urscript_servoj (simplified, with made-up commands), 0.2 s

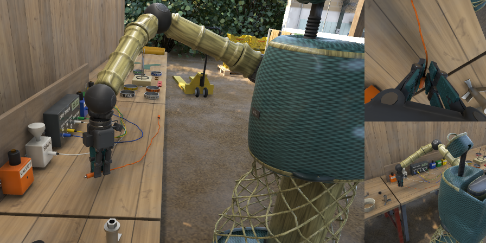R joints 113 9 54 90 -65 -59 40, 762 110 97, 2 2 -100, -46 89 1, 12. Torso joints 600. Base. Camera 705 879 575, -23 -90 -37, -97 21 9
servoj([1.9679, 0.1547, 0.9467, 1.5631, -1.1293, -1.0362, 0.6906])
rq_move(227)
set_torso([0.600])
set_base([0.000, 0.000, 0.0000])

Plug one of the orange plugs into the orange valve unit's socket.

servoj([1.9579, 0.1335, 0.9169, 1.4702, -1.0943, -1.0470, 0.8578])
rq_move(255)
set_base([0.000, 0.000, 0.0004])
